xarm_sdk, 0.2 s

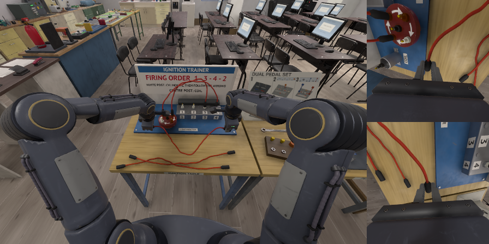R 566 -180 928, 19 -6 -98, 98 6 19, 16. L 557 225 915, 32 11 -94, -95 -4 -32, 16. Base. Head 5 45. Camera 54 7 1470, 70 6 -71, 8 -100 0
right.set_servo_cartesian([565.7, -179.8, 928.3, 169.2, 3.9, 92.5])
right.set_gripper_position(124)
left.set_servo_cartesian([557.1, 224.6, 914.9, -161.0, 5.4, -85.6])
left.set_gripper_position(125)
base.move(0.0, 0.0, 0.0)
head.move(4.8, 44.9)

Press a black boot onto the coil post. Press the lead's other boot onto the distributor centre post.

right.set_servo_cartesian([573.4, -144.2, 936.5, 167.8, -3.2, 89.0])
right.set_gripper_position(1)
left.set_servo_cartesian([572.0, 233.1, 931.9, -158.4, -2.3, -79.5])
left.set_gripper_position(1)
base.move(-0.1, -0.2, 0.0)
